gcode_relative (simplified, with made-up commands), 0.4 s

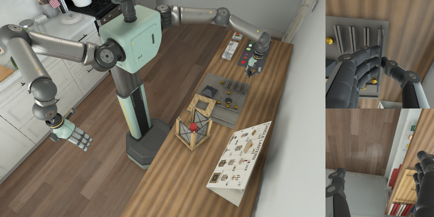R 201 -592 424, 1 0 -100, 91 41 1, 126, tips 0 -75 145, 23 74 147, 0 74 147, -23 74 147. L 608 551 172, 1 0 -100, 98 17 1, 0, tips 0 8 145, 23 -7 146, 0 -7 146, -23 -7 147. Base. Camera 810 -639 1188, -41 44 -80, 78 62 -6

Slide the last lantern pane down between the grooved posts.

T2 G91 G1 X0.0 Y0.3 Z31.9
